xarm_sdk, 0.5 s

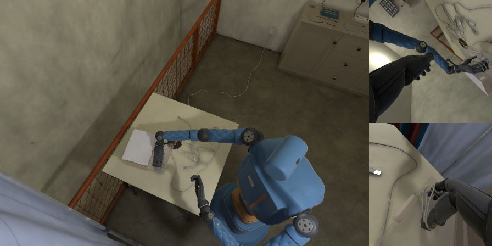R 570 -469 783, 0 0 -100, 53 85 0, 60, tips 17 8 121, 27 84 125, 6 84 125, -16 83 121. L 486 -184 1025, 62 -79 0, 79 62 0, 0, tips 67 -95 79, 27 -80 104, 6 -85 111, -16 -79 105. Camera 690 181 2377, -21 -48 -85, -93 37 3
right.set_servo_cartesian([570.0, -468.8, 783.2, 179.9, 0.0, 148.1])
right.set_gripper_position(527)
right.move_thumb(17.3, 7.9, 121.4)
right.move_index(26.9, 84.0, 124.8)
right.move_middle(5.6, 84.0, 124.7)
right.move_ring(-15.9, 83.5, 120.9)
left.set_servo_cartesian([486.1, -183.6, 1024.9, -1.0, 90.0, -52.9])
left.set_gripper_position(0)
left.move_thumb(66.7, -95.2, 79.2)
left.move_index(27.2, -80.5, 104.2)
left.move_middle(5.6, -84.5, 110.7)
left.move_ring(-15.8, -79.0, 105.4)

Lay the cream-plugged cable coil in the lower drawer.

right.set_servo_cartesian([570.5, -468.3, 783.2, 180.0, 0.0, 148.2])
right.set_gripper_position(616)
right.move_thumb(19.0, -1.6, 119.9)
right.move_index(26.0, 84.4, 124.9)
right.move_middle(5.6, 83.6, 124.3)
right.move_ring(-16.9, 94.3, 120.3)
left.set_servo_cartesian([486.1, -183.6, 1024.8, -12.3, 90.0, -64.2])
left.move_index(27.3, -80.6, 104.2)
left.move_middle(5.6, -84.3, 111.2)
left.move_ring(-15.8, -79.2, 105.5)
